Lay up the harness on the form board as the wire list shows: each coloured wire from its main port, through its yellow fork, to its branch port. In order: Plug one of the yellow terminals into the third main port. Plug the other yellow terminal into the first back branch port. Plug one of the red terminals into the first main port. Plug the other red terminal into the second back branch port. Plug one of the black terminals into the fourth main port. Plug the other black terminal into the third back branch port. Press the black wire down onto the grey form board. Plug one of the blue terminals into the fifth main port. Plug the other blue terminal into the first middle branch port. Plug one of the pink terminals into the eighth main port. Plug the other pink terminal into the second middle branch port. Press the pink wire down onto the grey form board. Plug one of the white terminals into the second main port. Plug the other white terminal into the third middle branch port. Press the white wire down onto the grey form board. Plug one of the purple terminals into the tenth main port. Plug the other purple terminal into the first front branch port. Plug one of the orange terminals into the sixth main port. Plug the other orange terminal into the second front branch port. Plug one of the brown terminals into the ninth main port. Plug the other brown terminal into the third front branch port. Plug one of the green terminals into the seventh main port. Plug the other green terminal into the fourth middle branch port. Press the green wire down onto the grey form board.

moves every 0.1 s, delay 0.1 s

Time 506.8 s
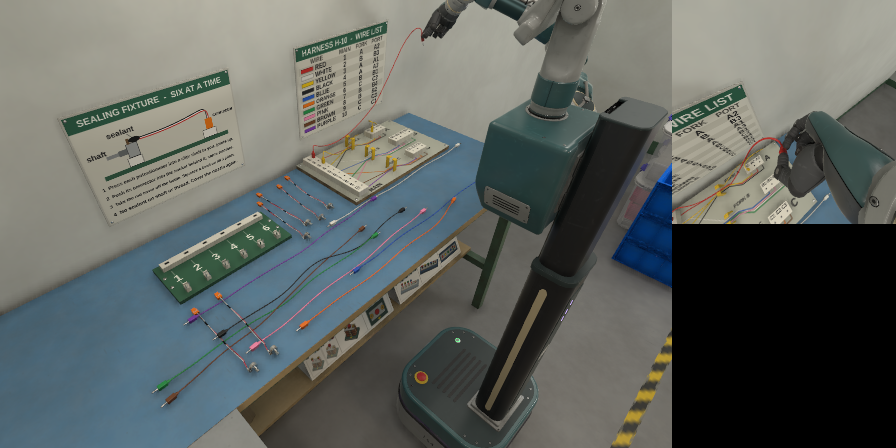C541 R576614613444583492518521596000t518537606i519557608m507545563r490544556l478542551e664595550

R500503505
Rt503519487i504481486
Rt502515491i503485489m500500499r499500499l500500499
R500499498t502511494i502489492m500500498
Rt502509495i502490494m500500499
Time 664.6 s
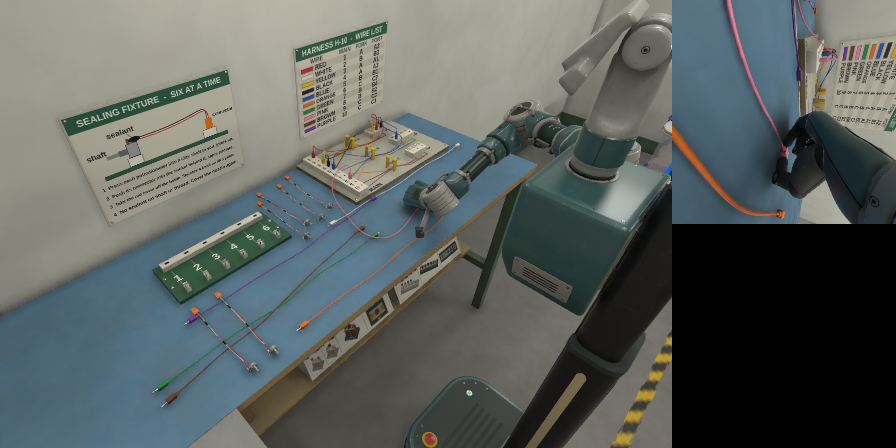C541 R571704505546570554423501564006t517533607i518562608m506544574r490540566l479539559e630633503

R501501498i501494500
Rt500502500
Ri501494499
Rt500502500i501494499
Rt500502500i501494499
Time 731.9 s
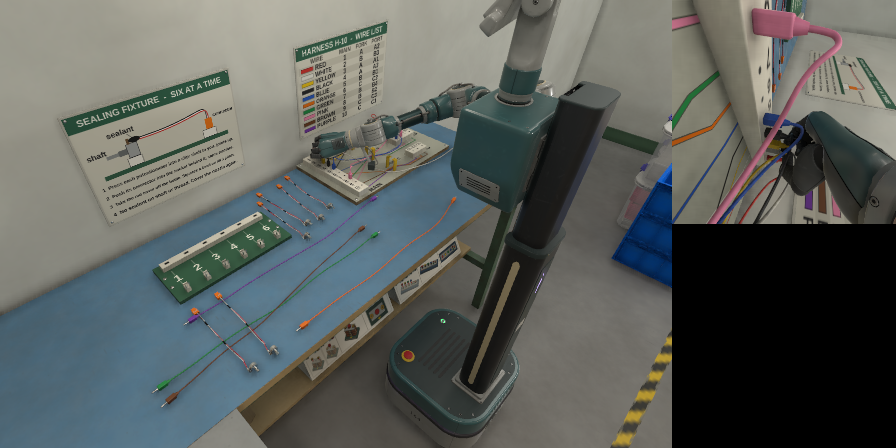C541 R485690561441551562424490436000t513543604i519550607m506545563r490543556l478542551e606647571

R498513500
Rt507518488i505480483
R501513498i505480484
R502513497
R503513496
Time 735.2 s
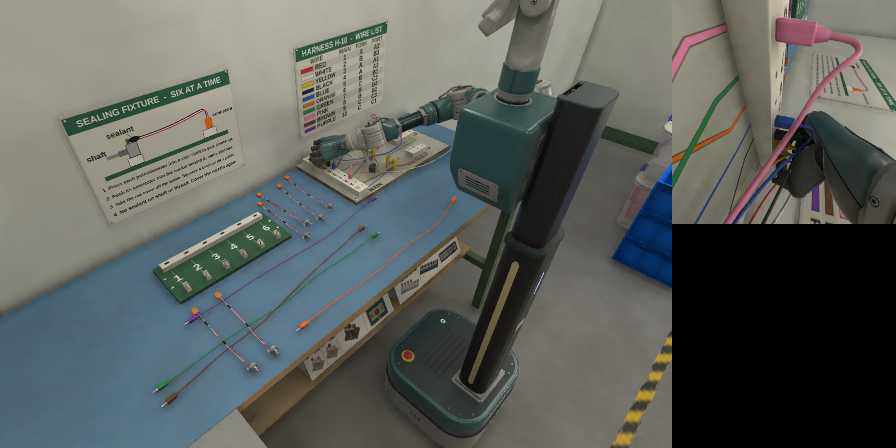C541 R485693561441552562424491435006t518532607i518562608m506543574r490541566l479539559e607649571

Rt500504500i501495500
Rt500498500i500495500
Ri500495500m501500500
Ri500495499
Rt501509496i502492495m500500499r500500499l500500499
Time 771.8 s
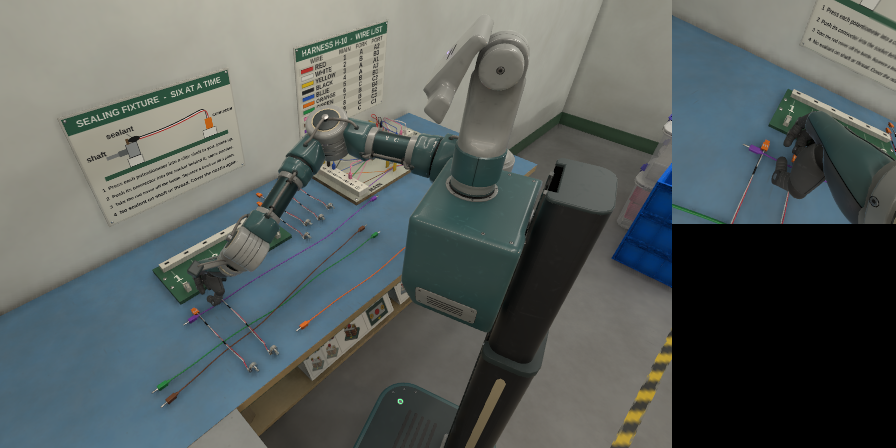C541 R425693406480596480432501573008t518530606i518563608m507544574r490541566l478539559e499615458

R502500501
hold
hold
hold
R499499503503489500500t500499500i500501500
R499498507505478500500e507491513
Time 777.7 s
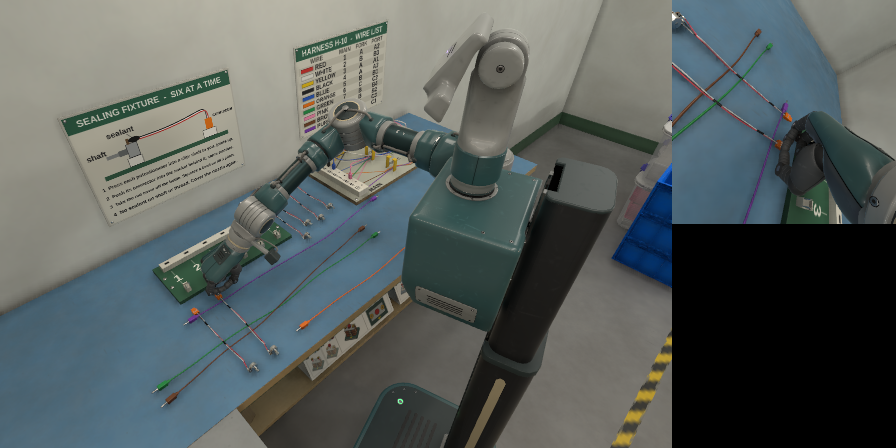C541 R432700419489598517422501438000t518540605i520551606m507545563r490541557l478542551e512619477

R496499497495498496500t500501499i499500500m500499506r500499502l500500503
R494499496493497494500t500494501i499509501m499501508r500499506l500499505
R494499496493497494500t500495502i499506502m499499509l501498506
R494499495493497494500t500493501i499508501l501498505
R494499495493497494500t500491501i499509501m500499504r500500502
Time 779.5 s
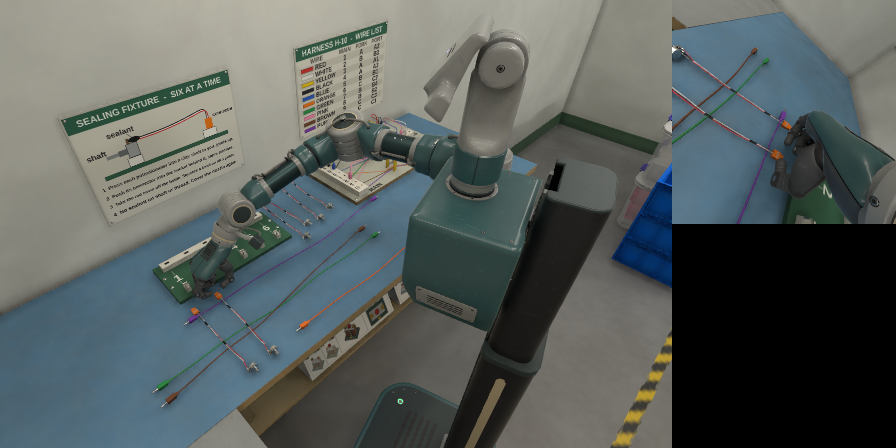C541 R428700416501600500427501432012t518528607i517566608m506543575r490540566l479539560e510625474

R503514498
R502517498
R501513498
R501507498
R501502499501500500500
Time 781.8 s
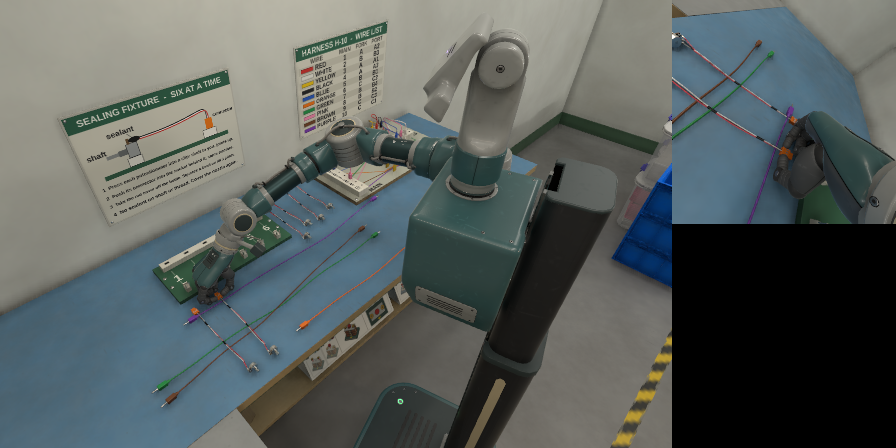C541 R429706416502600500427502432002t518534606i518559608m506544570r490540562l479540556e509629473

R501495499m500500497r500500497l500500498
R501492499m500500497r500501498l500500498
R502490501500501501500m500500497l500501498
R509489506500506501500t501502500i501495498m500501498r499501499
R518488512500511500500t500502500r499501499l500501499
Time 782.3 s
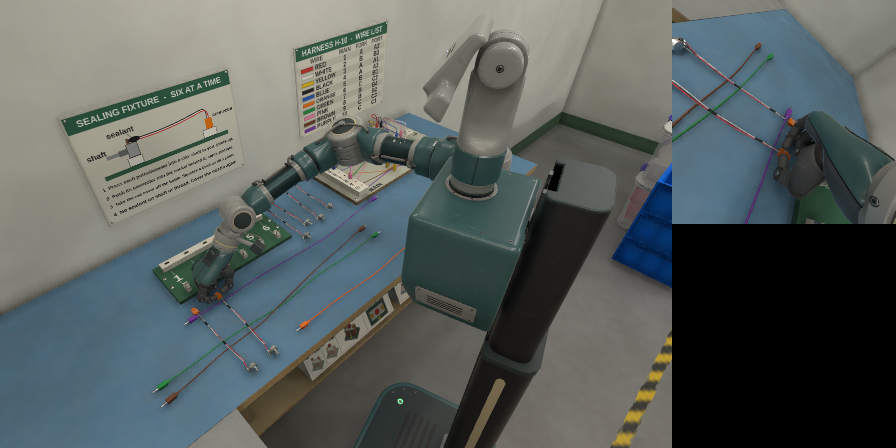C541 R429703416502600500426501432000t518535605i519556606m506544565r490541559l479541553e511626475

R525488517500515500500t500502500i500498500
R495503495500497500500t500502500i500498500r500501499
hold
Rt500502500i500498500
Rt500502500
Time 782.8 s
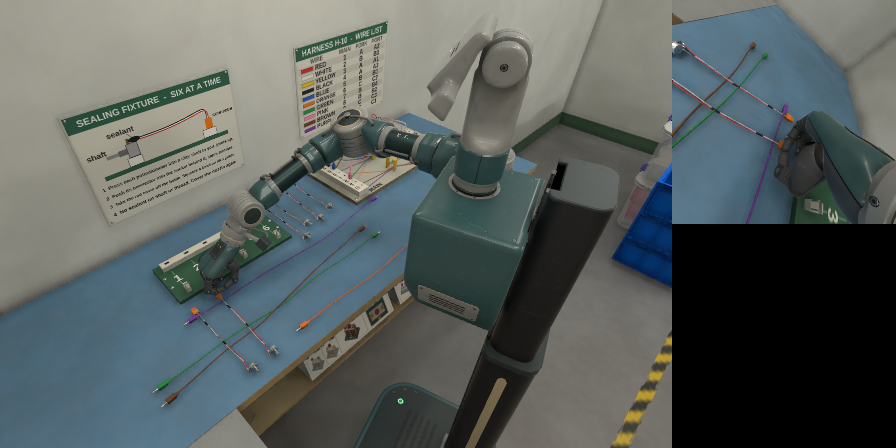C541 R430702417502600500424501435000t518538605i519553606m506544565r490542557l478541552e511625475

Rt500502499i500498499
R501499499499499501500t500496501i499507501m500499509r500498508l501498507
R499499497498498503500
R498499497496498505500
R498498496495498506500t499494501i499506501l500500502
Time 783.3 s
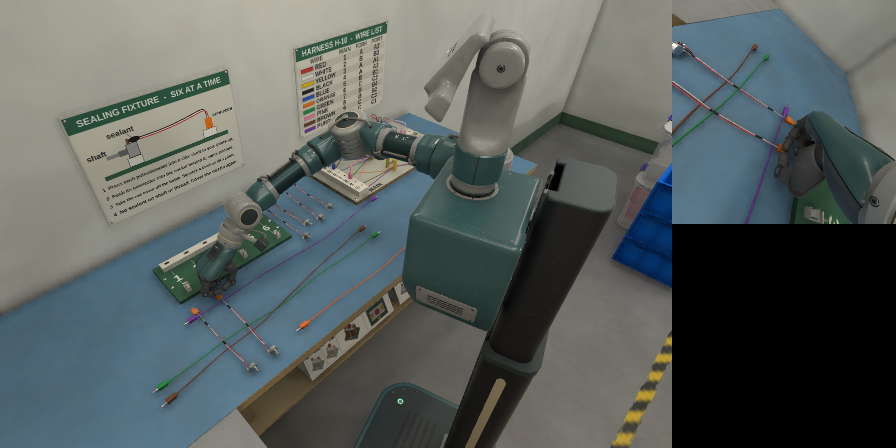C541 R430702417499600498425498434000t518536606i518558607m506543572r490540564l479539558e512627476

R499500497495498505500t500496500i500504500m500500501r500500501l500500501
R499504497496498504500t500495500i500505500
R499509499
R500511499
R501508498
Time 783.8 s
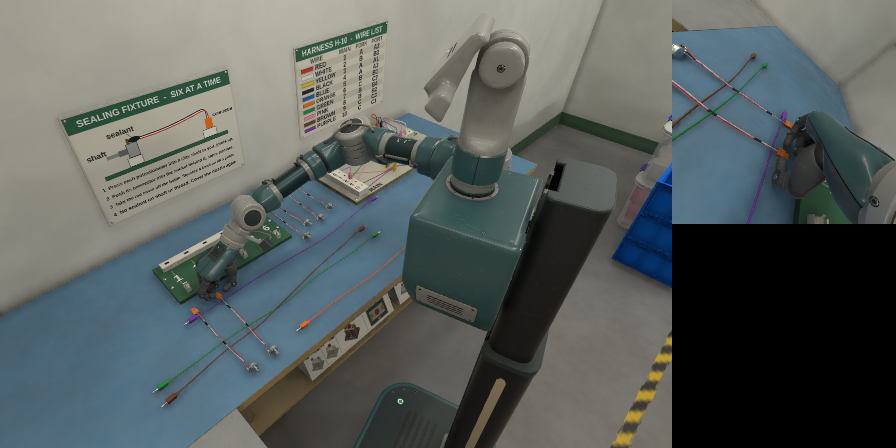C541 R429704416493599491427489432010t518530606i518565608m506543574r490540566l479539560e514632477

R501505498
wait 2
Rt500501501i500499500
Rt500504501i500495500
R500502499
Rt500504500i500498500
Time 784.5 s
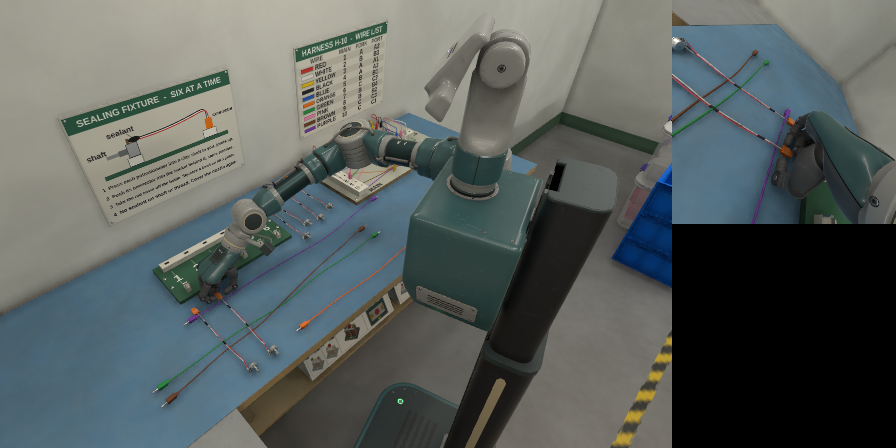C541 R429705416493599491427489432007t518531606i518563608m506543574r490540566l479539560e514633477

R501502499t500503500i500501500
hold
hold
Rt500502500
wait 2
Rt500502501
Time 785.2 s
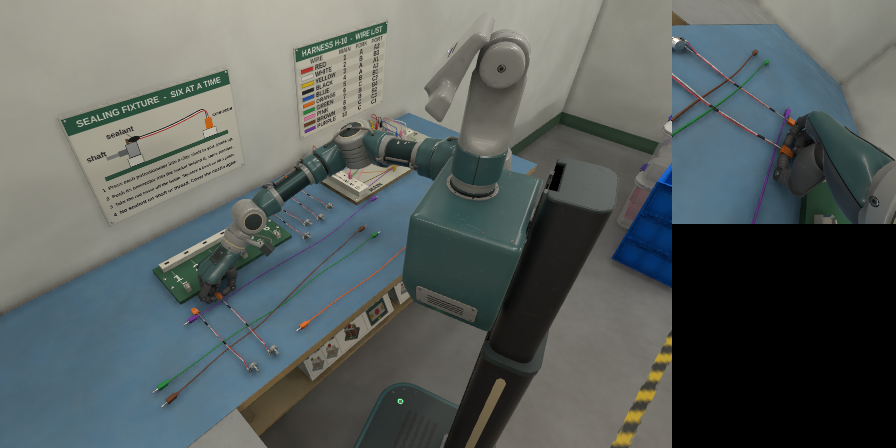C541 R429706416493599491427489432002t517536606i518564608m506543574r490540566l479539560e514633477

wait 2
Rt500497500i500498499
Rt500499499i500496498m500500499r500500499l500500499
Rt501502498i501494497m500500497r500500497l500500497
Rl501500497
Ri501495498m500500497r500500497
Rt501503499i501495498m500500497r500500497l501501498
R501500499501500499500i501494498m500500497l500500498
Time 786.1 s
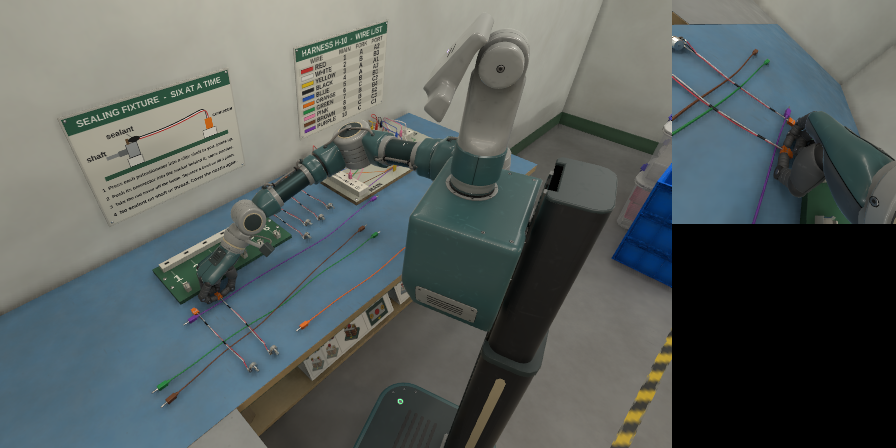C541 R429706416493599491427489432001t518537605i518561607m506543570r490540562l479539557e514633477

R501501499t500504499m500500497r500500497l500500498
Rt500504498m500500497l500500498
Rm500500497r500501497l500501498
Rm500500497l500501498
Ri501493497r500501498l500501498
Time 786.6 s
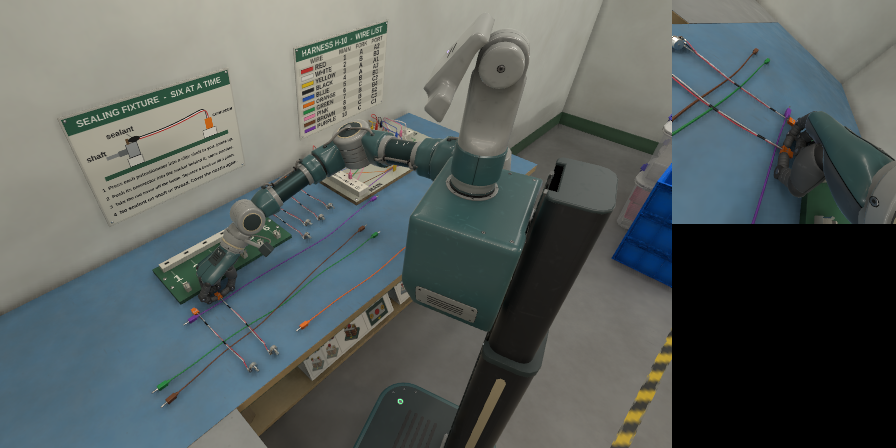C541 R429706416494599492427490432000t518537605i518561607m507543565r490541558l479540553e514633477

Rm500501498r500501498
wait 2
R502498500m500501499r499502499l500501499
R503495500499500501500
R503492500
R504491501
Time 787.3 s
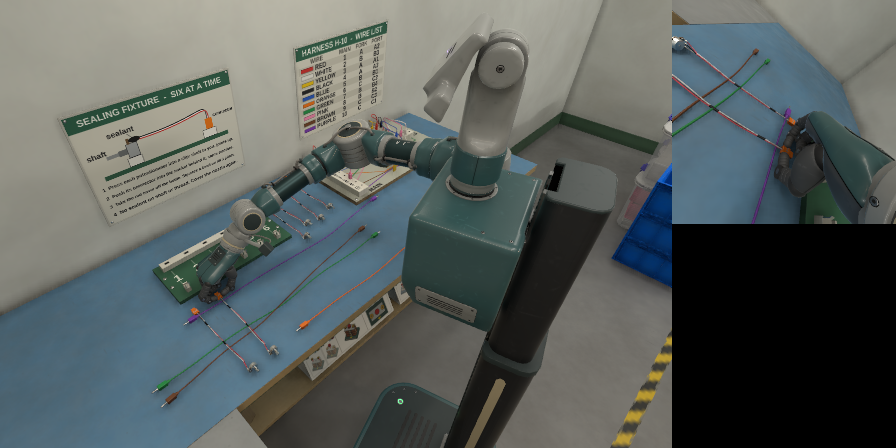C541 R429705416493599491427489432001t518537605i518562608m506545562r490543556l478542551e515632477

R510490507500505500500
R519491513501511500500t500503499
R525491516500516500500i500498500
R495502494500496500500t500502500e496509494
Rt500502500i500498500
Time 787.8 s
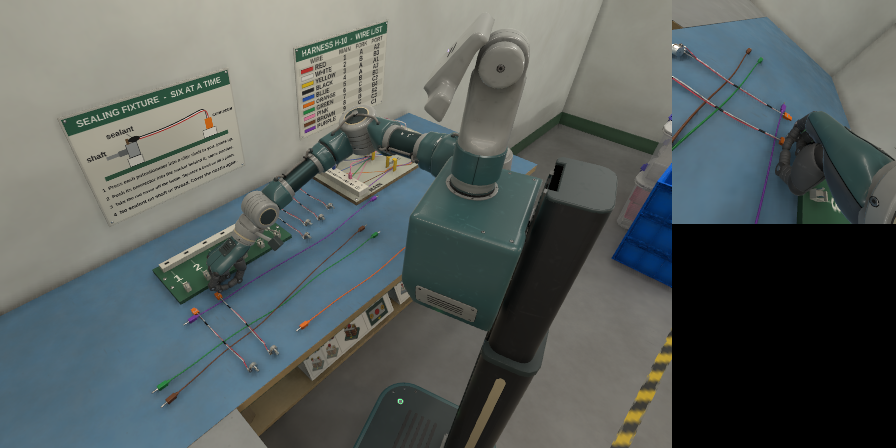C541 R436701422492599493418489444000t518541603i519555605m506545562r490543556l478542551e519626483

Rt500503500i500497500
hold
Rt501504499i501496499
R502494500t500495502i500503502m500499509r500497507l501498507
R501482498
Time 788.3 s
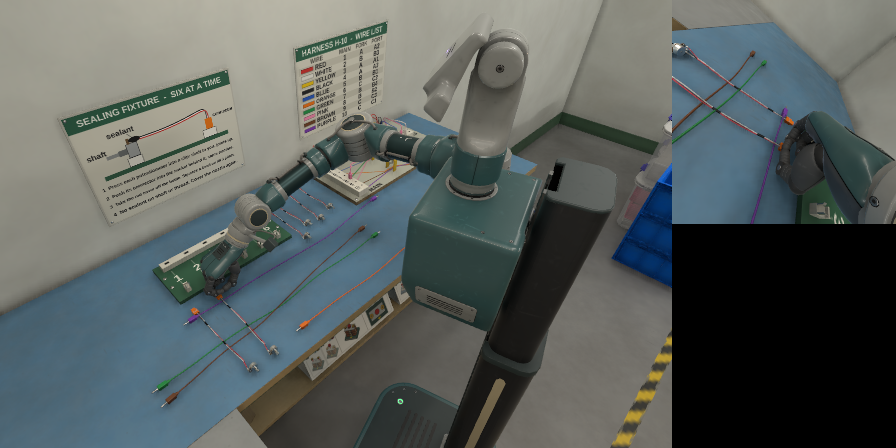C541 R432703418493599492425489435000t518542605i519554606m506545562r490543556l478542551e516629480

R501467496t500493501i499505501
R502451496t500495501i499504500m500500505r500500502e502472506
R504442497i499503500r500500502l500500502e504468507
R507438501501499500500t499496500i499504500
R515445508502497501500t500498500i500502500r500500502
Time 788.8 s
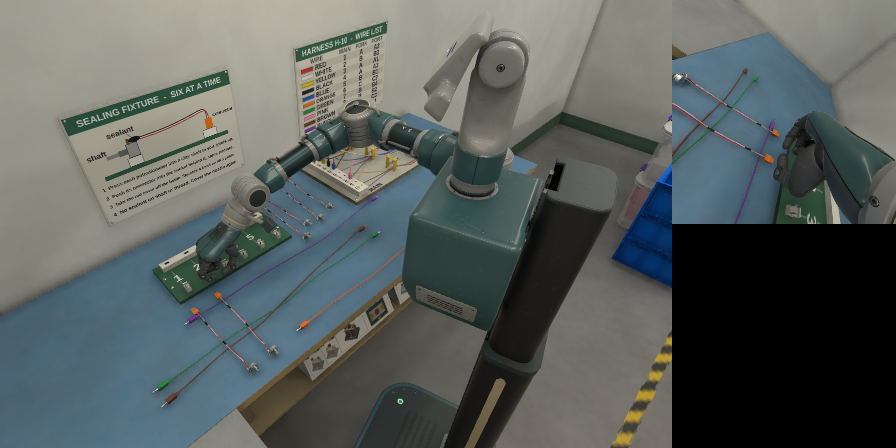C541 R432682417492599492425489435003t518534606i518560608m507544574r490540564l478540558e519616483

R526461522505494502500i500501500r500500502e527479521
R537479535508491504500l501499501e537485526
R542493542510489504500t500503499i500497499m500500499r501500500l501499500e544494528
R543500544510488504500t500503500i500497500m499500500r500500501e548501527
R543503544510488504500t500504500i501495500e550503524
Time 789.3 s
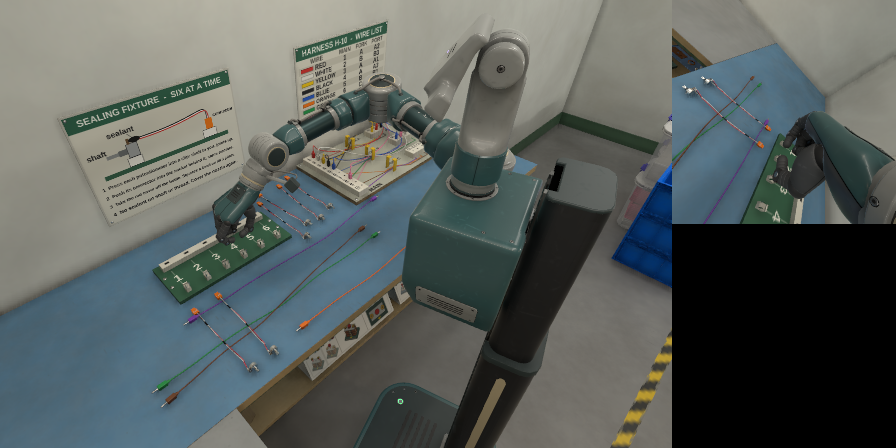C541 R448667432487599502435493425003t518534606i518560607m507544574r490540566l479539559e538609496

R541504542510489504500i501496501m500500501
R536503536508491504500i501495500
R527502527506493503500t500501500i500495500
R514502514504496501500t500502500i500495499
Rt500502500i500497500
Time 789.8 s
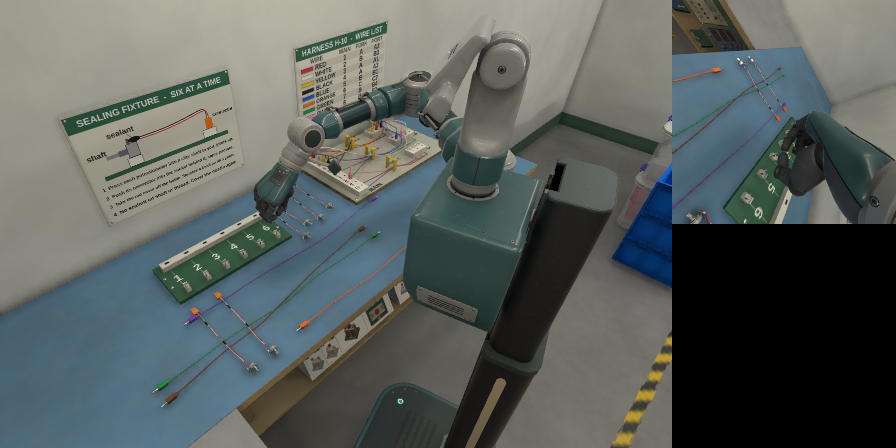C541 R465668450479597512448499415000t518537606i519553608m506544574r490540566l479539559e557611502

R500501498t500504500
Rt500504500
Rt500504500
Rt500502498i501497498m500500499r500500499
Rt500504497i501494496m500500497r500500497l500501498
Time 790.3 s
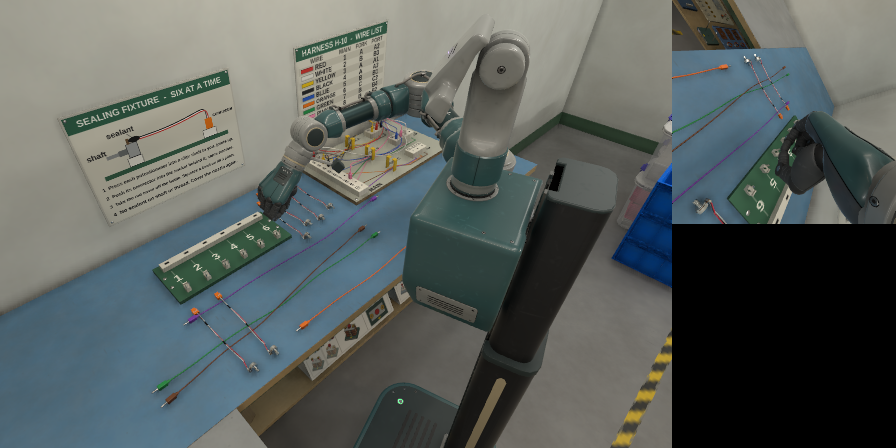C541 R466669451479597513448501414000t518541607i519552609m506544574r490540566l479539559e557611502

R501499499t501506496i502492495l500500497
Rm500500497r500500497l501500497
Rm500500497r500500497l501501498
Rm500500497r500500497l501501498
Ri497496498m500500497r500500497l500500498
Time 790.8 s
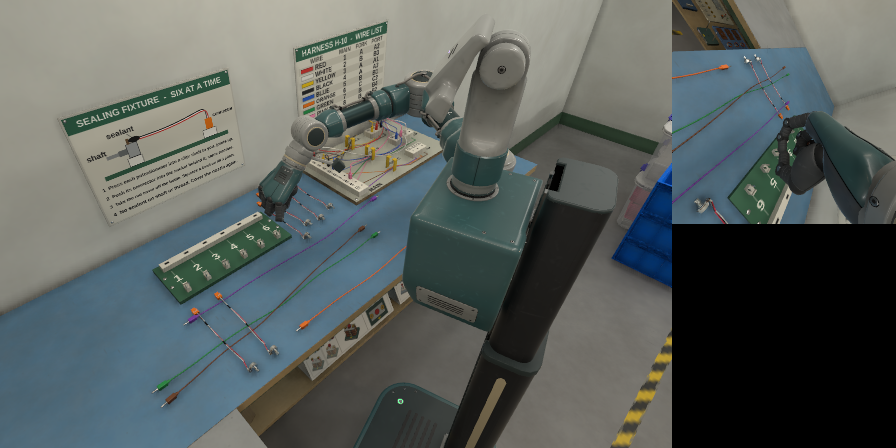C541 R466669451479597513448501414000t518541606i524549607m507544569r490540562l479540555e557611502

Rm500500497r500500497l500500498
Rm500500497l500500498 B499497497
Rt501507496i498495496m500500497r500501497l500501498 B498489490
Ri499494496m500500497l500501498 B496478481
Rm500501498 B495467472
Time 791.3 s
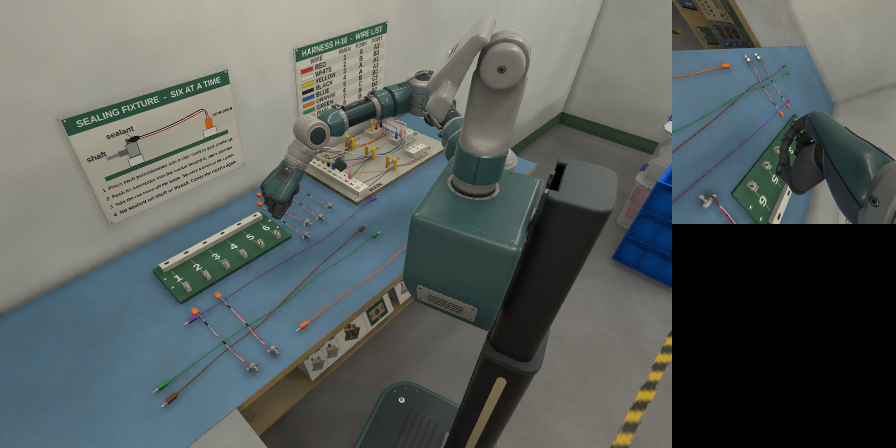C541 R470669456480597514446501416000t517541606i519551607m507544564r490541558l479541552e563611506

Rm500501498r500501499l500501499 B493458465
B491452459
Rr500501499 B490449456
Rr500501499 B490449455
Rr499501499 B491450457
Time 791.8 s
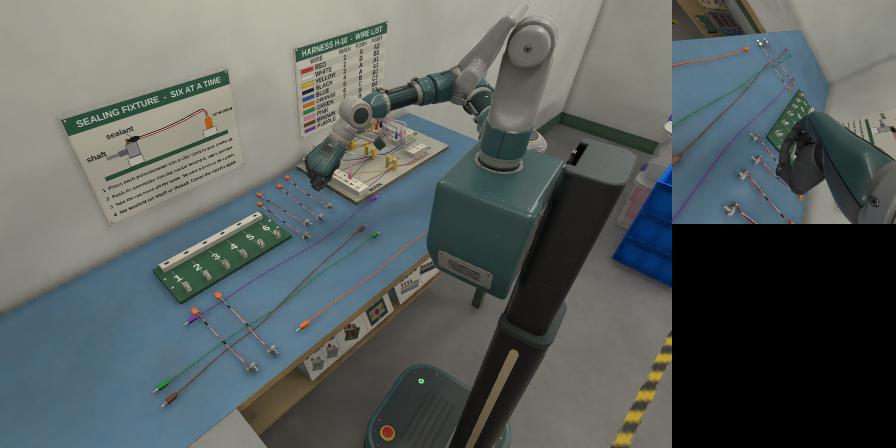C541 R499669487482597516435501424000t517541606i519551607m507545563r490542556l478542551e598611523

Rr499501499 B492454461
B493461466
Rr500501500 B494470473
B496480482
B498490492
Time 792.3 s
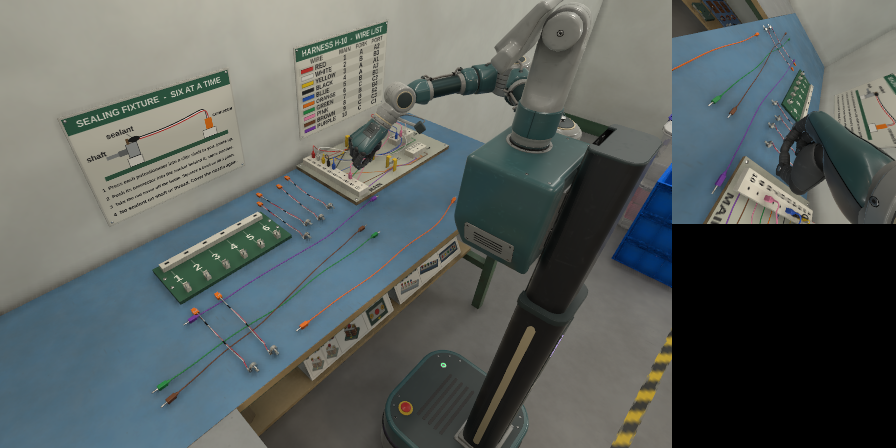C541 R524669508484597518427500432000t517541606i519551607m507545563r490543556l478542551e625611532

hold
hold
hold
hold
hold
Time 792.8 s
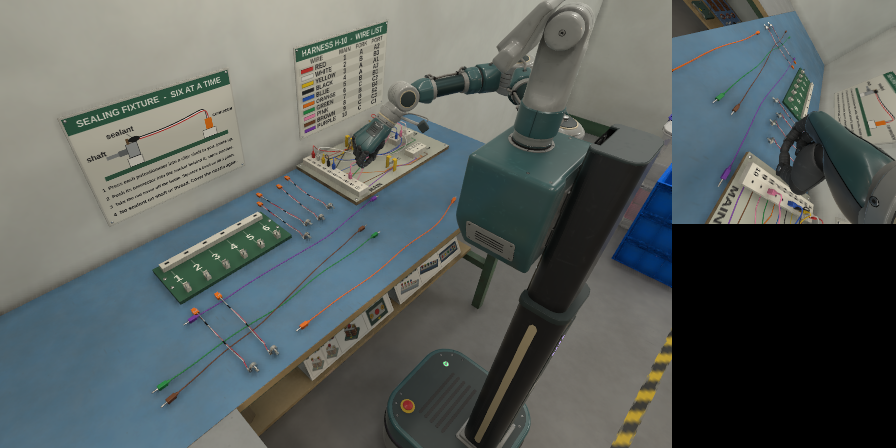C541 R524669508484597518427501432000t517541606i519551607m507545563r490543556l478542551e626611533

hold
hold
hold
R500514498
R501529498
R501546497
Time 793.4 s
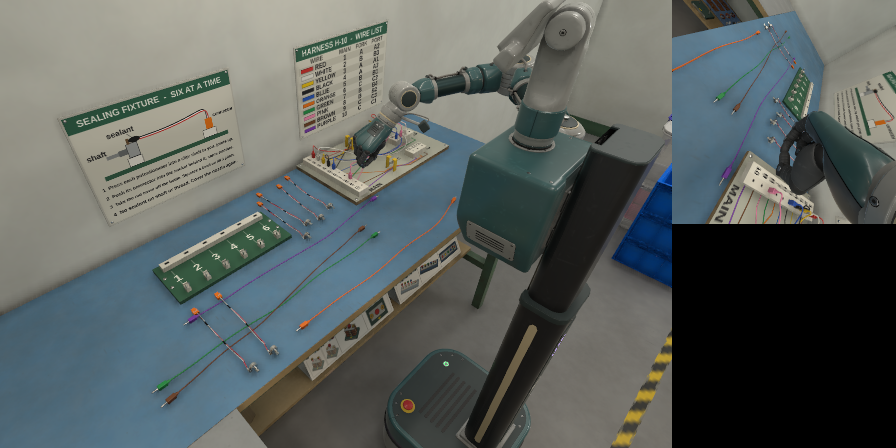C541 R525672508484597518427501432000t517541606i519551607m507545563r490543556l478542551e626614533

R501554497e494523500
R502559496e494522500
R501555497
R501542497
R501528498
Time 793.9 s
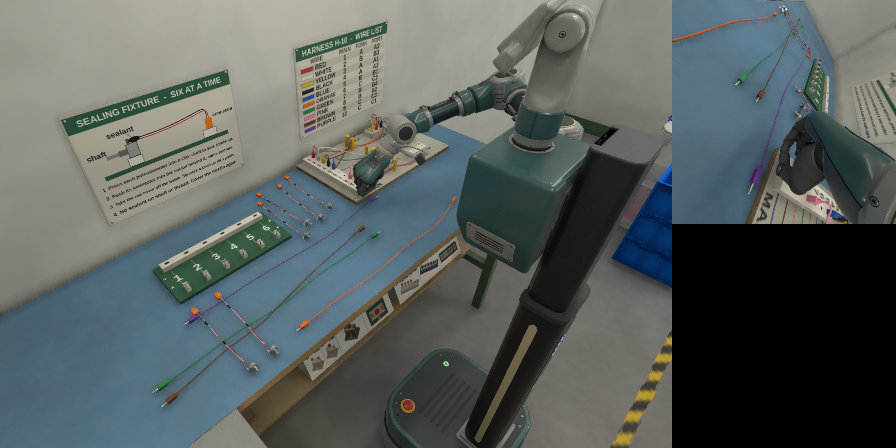C541 R525699507484597518427501432000t517541606i519551607m507545563r490543556l478542551e623625533

R500514498
R501507498
R504502494i501493496
R508501490
R510500488
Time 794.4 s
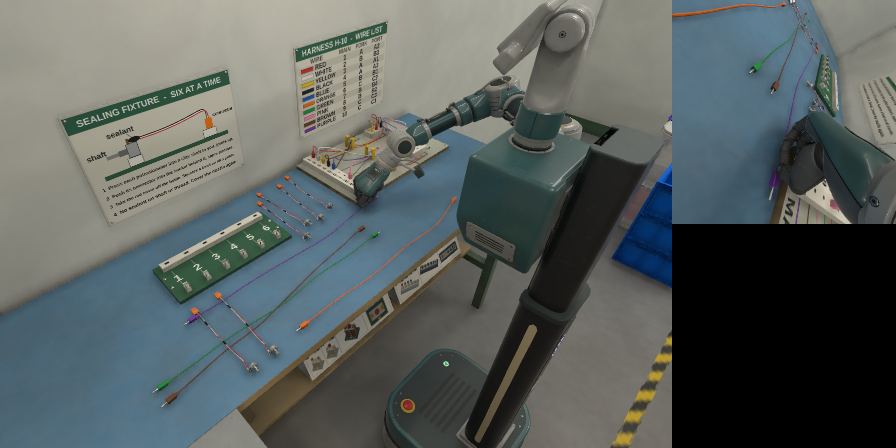C541 R526704506484597518427501432000t516541606i521550607m507545563r490543556l478542551e623627532

R509500490
R504499498
R499500507
R495500513i499495497e498498500
R495500512e498498500
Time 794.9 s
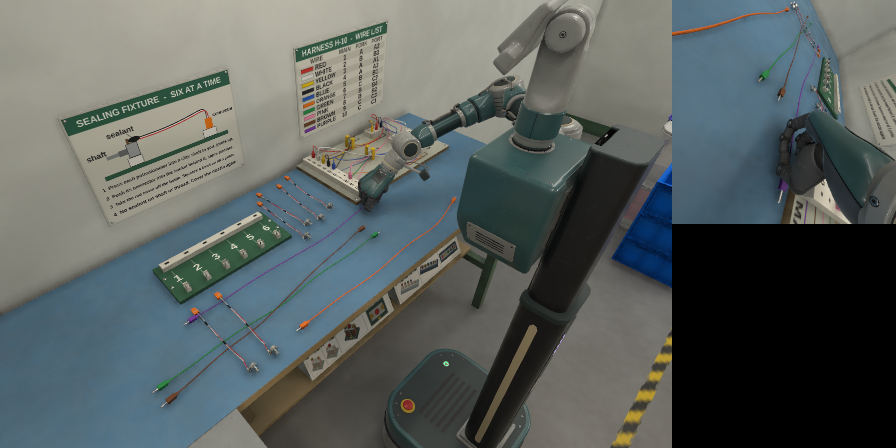C541 R528705506484597518427501432000t517541606i522549607m507545563r490543556l478542551e625627532

R500499510i498495497e502498500
R505500508
R508499508
R509499507i500494496
R509499502
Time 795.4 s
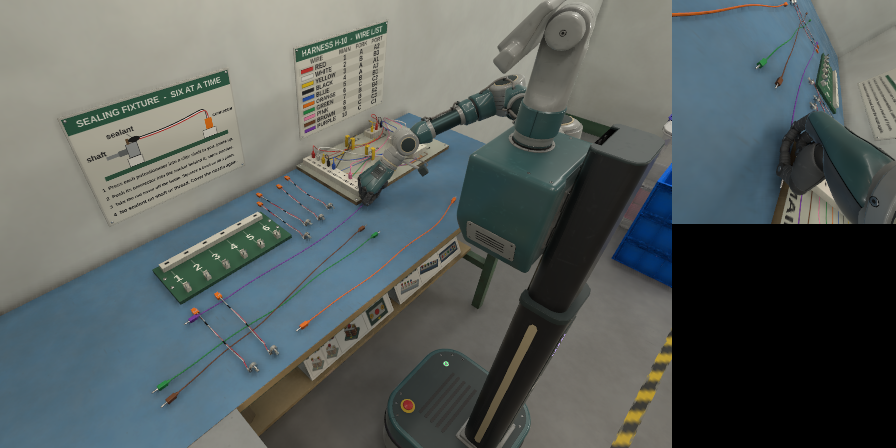C541 R530705511484597518427501432000t516541606i520550607m507545563r490543556l478542551e628626532

R510500496
R510500492
R509498493
R505489496
R501480499500502500500
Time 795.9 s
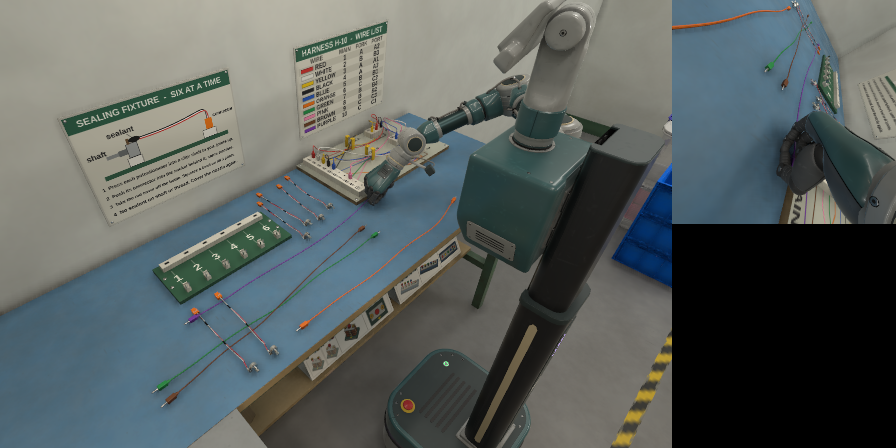C541 R535704510484597518427501432000t516541606i520550607m507545563r490543556l478542551e632625532

R499479499501511499500t502505497i500497497m500500503r500499502l500499501
R500485498502520499500t502501499i500501499m500499506r500499503l500499503
R501492496503525500500t502497500i499506500m500499510r500498508l501497506
R502495496503527500500t501498501i499504501r500498507l501498507
R502496496503528500500t500496501i499505501e499511499
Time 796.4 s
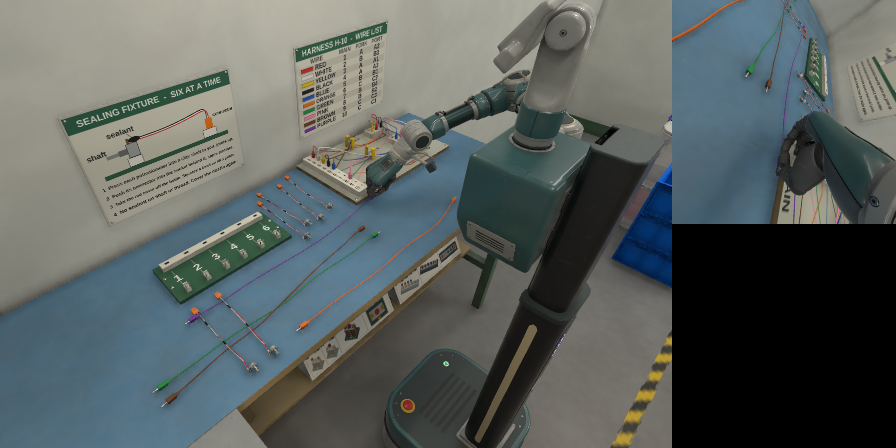C541 R535697510491596525411503454000t517539606i519554607m507543570r490541562l478539555e634624532

R501496497504528500500m500500502r500499503e494511500
R500496497504528500500t500496500i500503500m500500502r500500502e487512500
R500497497503528500500t500498500e484513500
R501496497503528500500t500497500i499503500
R502496497504527500500i499502500
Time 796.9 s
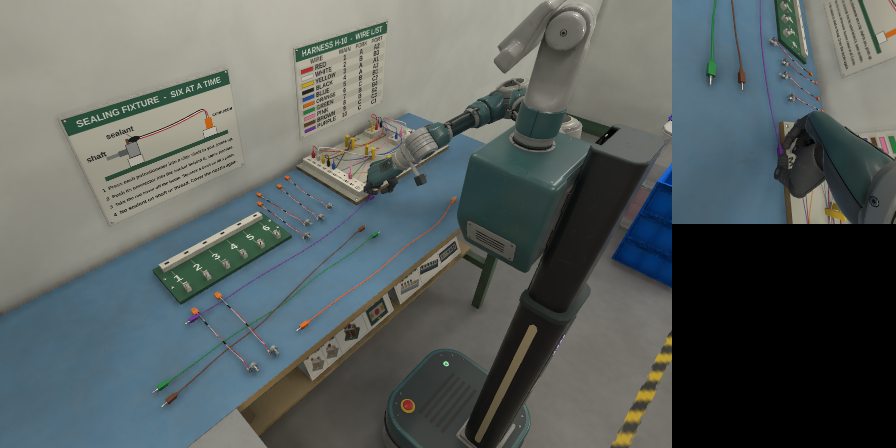C541 R536695509505595532400505502001t517535607i519559608m507544574r490540566l479539559e628630532

R502497496504527500500t500497500i499503500
R501497496504528500500e468510498
R501497496503528499500i500502500e466508497
R501496497503527499500t500498500i500502500e466508495
R502497496503527499500t500498500e468510494
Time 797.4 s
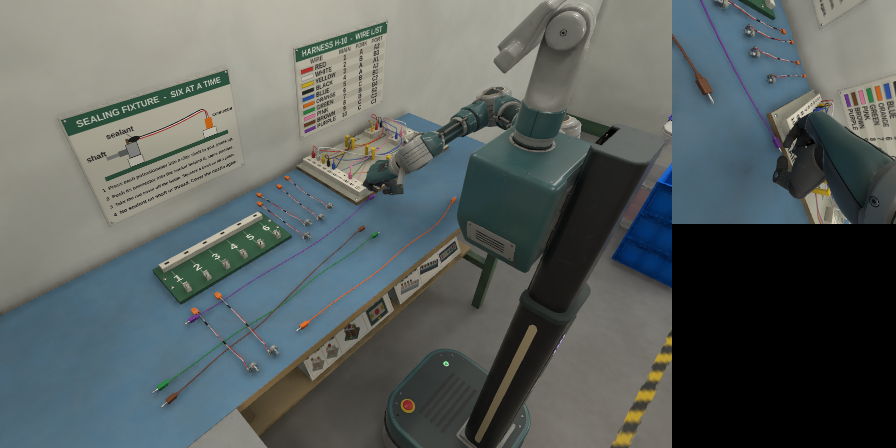C541 R538693508521593532412503548006t517532606i518562608m507544575r490540566l479539559e613635531

R502497496503526499500e470510493
R501498497502517499500
hold
R501500499501501499500
hold
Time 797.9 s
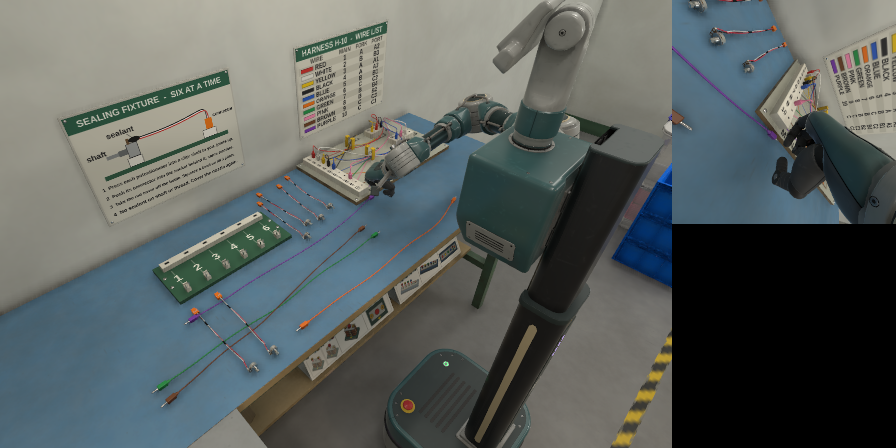C541 R539692507530591527430502572008t517530606i518563608m507544575r490540566l479539559e604638529

hold
R492500507500498500500
R486500514501496500500
R482500519501495500500
R484500517501495500500
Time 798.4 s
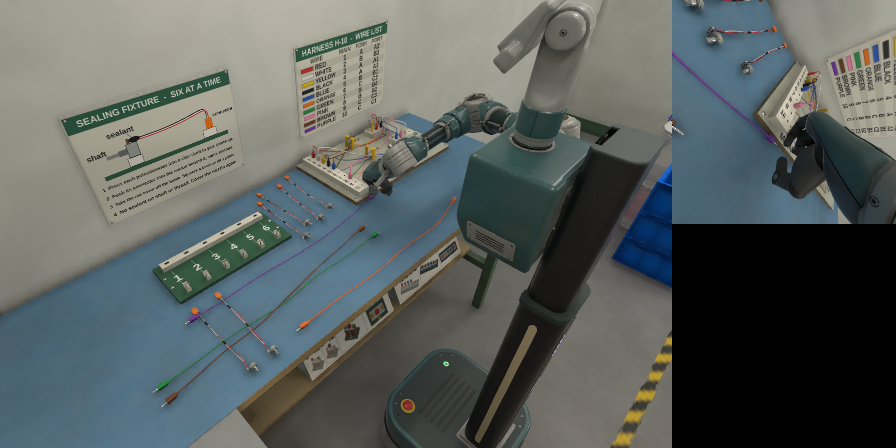C541 R535692511530591529428502569009t517530606i518563608m507544575r490540566l479539559e604637529

R490500511
R496500503
hold
hold
hold
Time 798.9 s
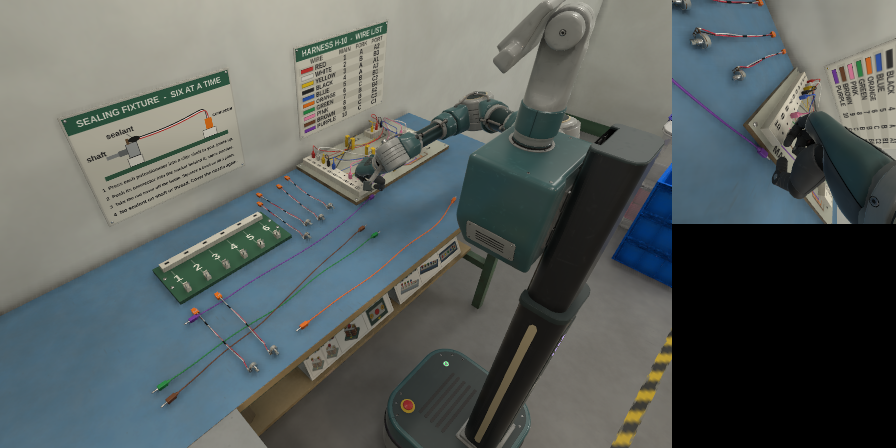C541 R532693516529591530426501567009t517530606i518563608m507544575r490540566l479539559e605636529

hold
R500500498
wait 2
R506505501505500495500
R512511504510500491500
R515514506514500488500e488502497
R516515506514500488500e487502496
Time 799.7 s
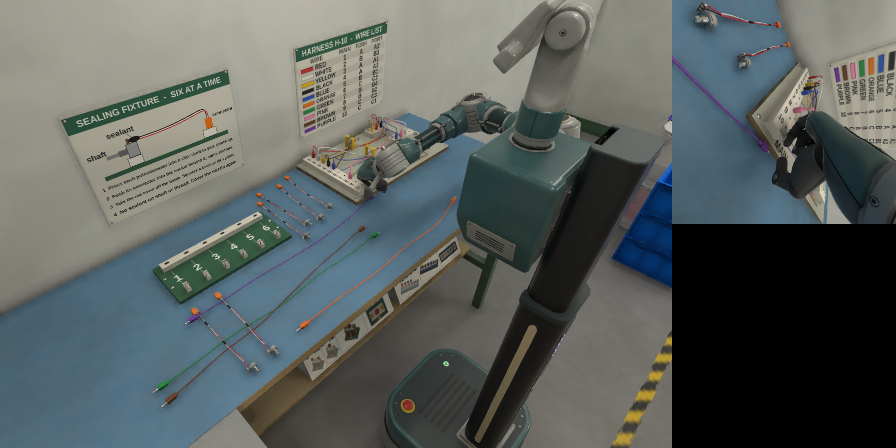C541 R536696517538583540426502567009t517530606i518563608m507544575r490540566l479539559e602637528

R515516506514501489500
R514518505512501490500
R509517502507500493500
R504515500
R503515499i500500501
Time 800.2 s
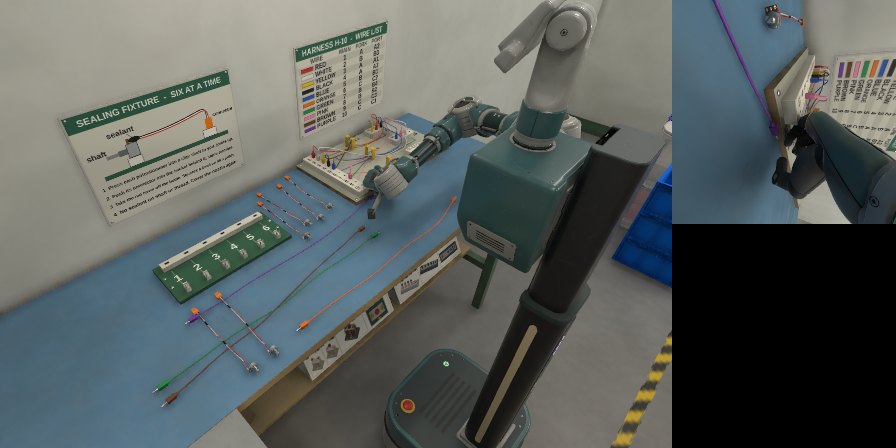C541 R541701520547570553426499568009t517530606i518564606m507544575r490540566l479539559e597640526

hold
hold
hold
R501503498i499501504
R499493497497500496500
R493484496494500500500
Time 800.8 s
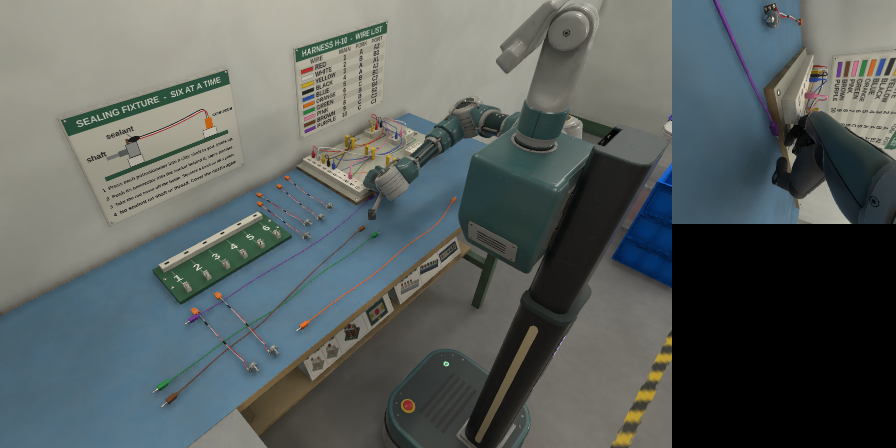C541 R541700520547571552426499568009t517530606i518564607m507544575r490540566l479539559e598639527

R488478493490500505500e505487505
R486481491487500509500i500499499e508489505
R485488491486500510500
R485492492486500510500
R486493492487500509500i500500499
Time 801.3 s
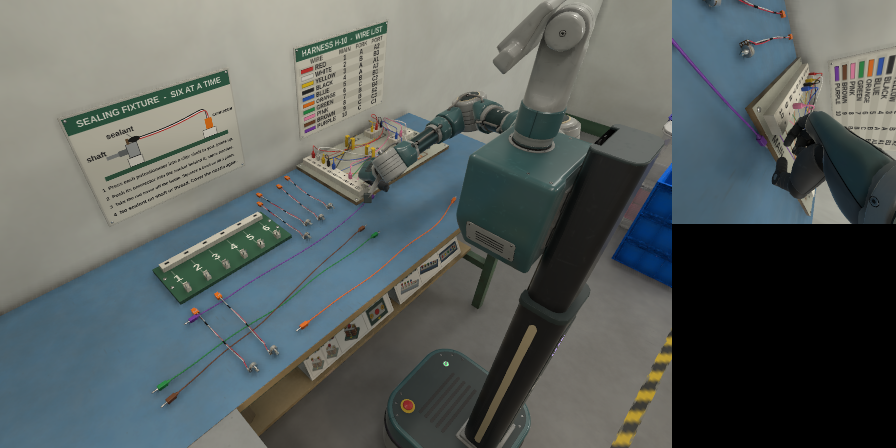C541 R534694517538584537426504567009t517530606i517564609m507544575r490540566l479539559e601636529

R491495494492500506500
hold
hold
R500500499500500500500
hold
R499500497499494500500t500501499i500499499
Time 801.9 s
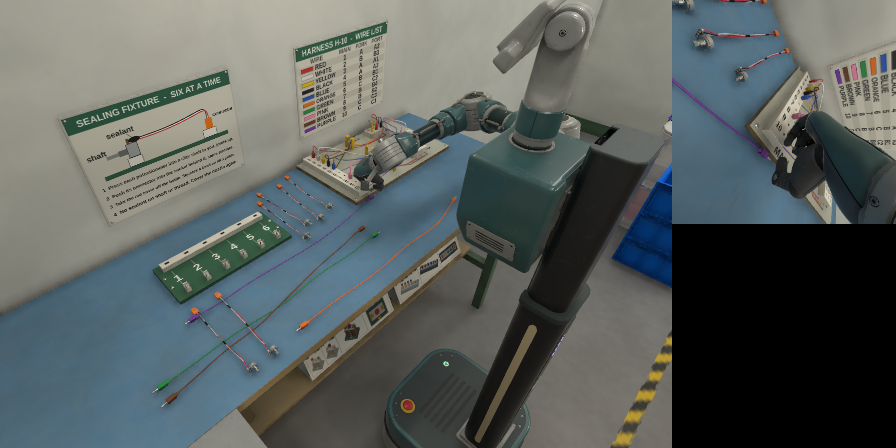C541 R531693515532590529426505567009t517530607i518564608m507544575r490540566l479539559e603636529

R497499494498483500500t501504499i501496499m500500498r500500498l500500499
R496497492497474501500t500503500i500498500m499500500r500500499l500500501
R496496491496471501500t500502500i500498500m500500499l500501500e524488506
R495497491496470501500t500499501i500499501m500500501r500500501l500500501
R495497490496470501500t500502500i500496500
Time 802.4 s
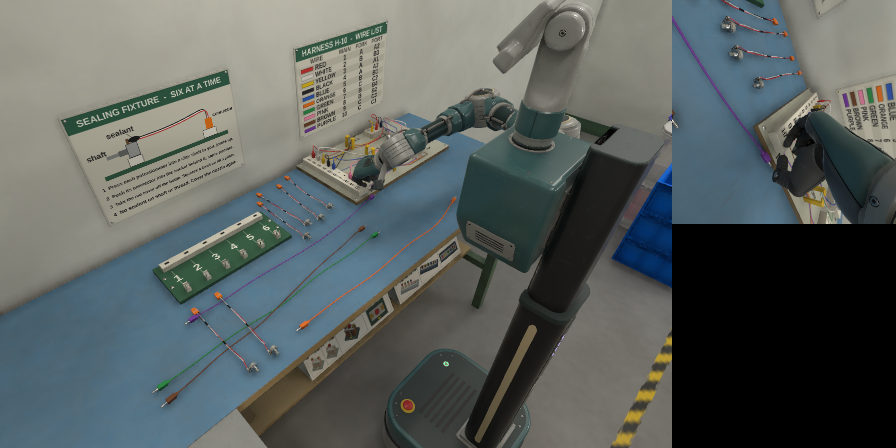C541 R529692513520592533407507537005t517533606i518562607m506543574r490540565l478539559e612632531

R495497490496470501500t500503500i501495500
R495497490496470501500t500504500
R494499491496470501500t500503500i501495500
R493501491495471501500i500495500e512488502
R492504492495471501500t500502500i500495500
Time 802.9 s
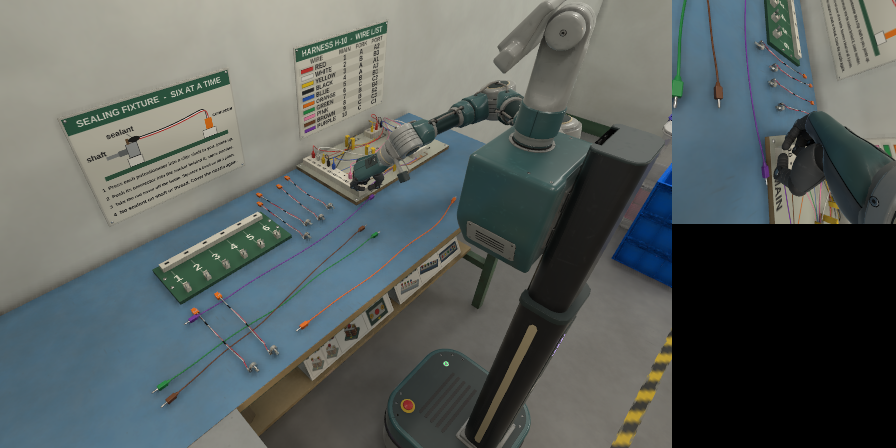C541 R525691508502595532401507485000t518537606i519556608m506544574r490540566l478539560e621628532

R489508492496470501500t500502500i500496500
R487514492496470501500t500503500
R485518492496471501500t500504500
R487522494497477501500t500505500
R493524496498487501500t500501498i500497498
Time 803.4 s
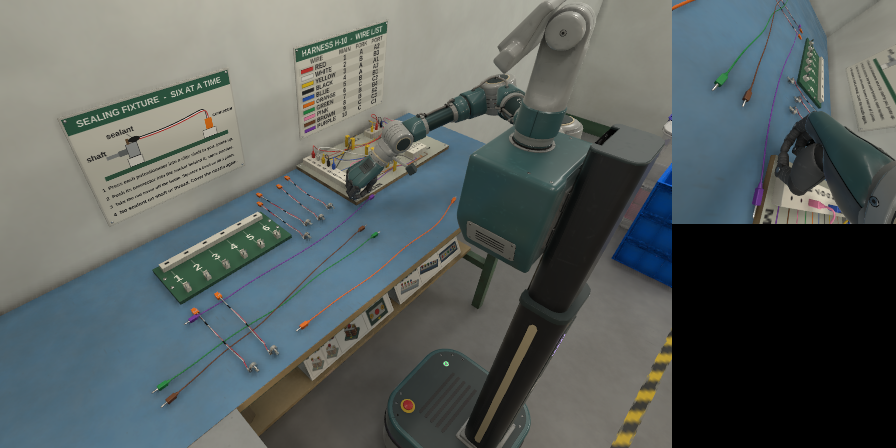C541 R518698504486597521421502439000t518540607i519552608m507544574r490540566l478539560e616626532

R499522497499495500500t500504497i501495497m500500498r500500498l501501498
R501513498t501506495i502492495m500500497r500500497
R503506497m500500497r500500497l501501497
R508502495m500500497r500500497l501500497
R513501493t501507497m500500497r500500497
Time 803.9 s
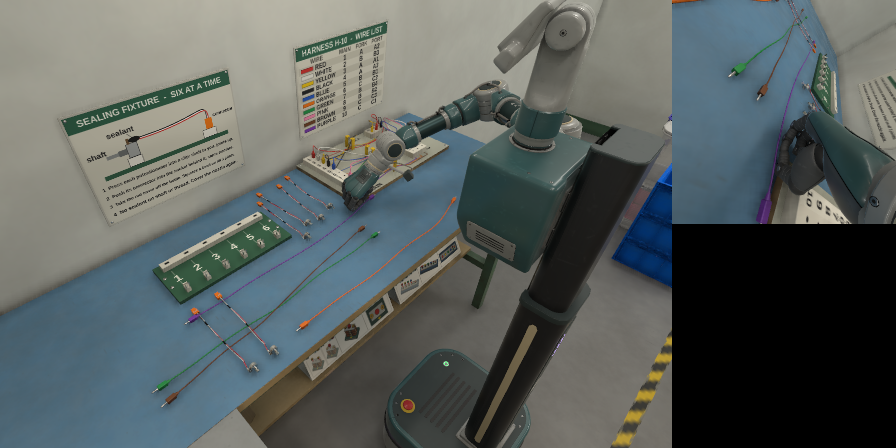C541 R518705503485597519426501433000t518540606i522550608m507544571r490540563l479540557e615630532

R517500493i499493496m500500497r500500497l500500498
R516500498m500500497r500500497l500500498
R514500505m500500497l500500498
R512500511m500500497r500501497l500501498
R511500513m500500497l500501498e512497500
